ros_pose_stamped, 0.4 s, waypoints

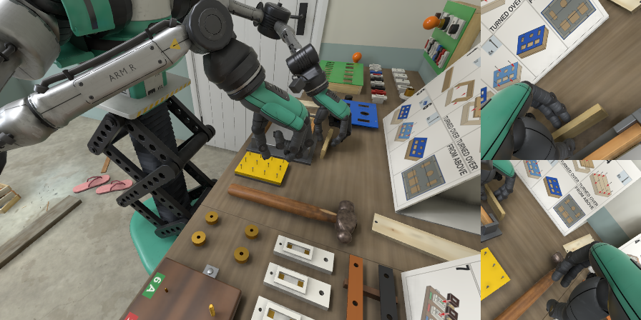R 466 -192 943, 0 0 -100, 92 39 0, 24, tips 15 27 125, 24 67 126, 6 66 125, -10 40 66, -21 39 60. L 546 72 829, 1 1 -100, -100 8 -1, 22, tips 15 -28 124, 24 -65 126, 6 -65 126, -10 -40 66, -22 -39 59. Base. Camera 536 -516 1185, -32 72 -62, 92 39 -2
right_pose: {position: {x: 0.4662, y: -0.1921, z: 0.9426}, orientation: {x: -0.551, y: -0.834, z: -0.001, w: 0.001}}
right_gripper: {position: 0.0238}
right_thumb: {thumb_x: 0.0146, thumb_y: 0.0275, thumb_z: 0.1246}
right_index: {index_x: 0.0238, index_y: 0.0665, index_z: 0.1256}
right_middle: {middle_x: 0.0061, middle_y: 0.0661, middle_z: 0.1249}
right_ring: {ring_x: -0.0100, ring_y: 0.0400, ring_z: 0.0660}
right_little: {little_x: -0.0215, little_y: 0.0390, little_z: 0.0596}
left_pose: {position: {x: 0.5460, y: 0.0719, z: 0.8285}, orientation: {x: -0.680, y: 0.733, z: 0.001, w: 0.005}}
left_gripper: {position: 0.0216}
left_thumb: {thumb_x: 0.0151, thumb_y: -0.0284, thumb_z: 0.1242}
left_index: {index_x: 0.0238, index_y: -0.0651, index_z: 0.1259}
left_middle: {middle_x: 0.0059, middle_y: -0.0650, middle_z: 0.1255}
left_ring: {ring_x: -0.0100, ring_y: -0.0398, ring_z: 0.0664}
left_little: {little_x: -0.0215, little_y: -0.0391, little_z: 0.0595}
base: {forward: 0.0000, left: 0.0000, turn_left: 0.000}

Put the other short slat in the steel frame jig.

right_pose: {position: {x: 0.4663, y: -0.1922, z: 0.9425}, orientation: {x: -0.551, y: -0.834, z: -0.001, w: 0.001}}
right_gripper: {position: 0.0239}
right_thumb: {thumb_x: 0.0147, thumb_y: 0.0276, thumb_z: 0.1247}
right_index: {index_x: 0.0236, index_y: 0.0663, index_z: 0.1258}
right_ring: {ring_x: -0.0100, ring_y: 0.0400, ring_z: 0.0661}
right_little: {little_x: -0.0209, little_y: 0.0391, little_z: 0.0591}
left_pose: {position: {x: 0.5460, y: 0.0718, z: 0.8287}, orientation: {x: -0.680, y: 0.733, z: 0.001, w: 0.005}}
left_gripper: {position: 0.0000}
left_thumb: {thumb_x: 0.0152, thumb_y: -0.0355, thumb_z: 0.1243}
left_index: {index_x: 0.0239, index_y: -0.0529, index_z: 0.1254}
left_middle: {middle_x: 0.0059, middle_y: -0.0553, middle_z: 0.1250}
left_ring: {ring_x: -0.0101, ring_y: -0.0400, ring_z: 0.0659}
left_little: {little_x: -0.0212, little_y: -0.0385, little_z: 0.0587}
base: {forward: -0.0001, left: 0.0001, turn_left: 0.000}
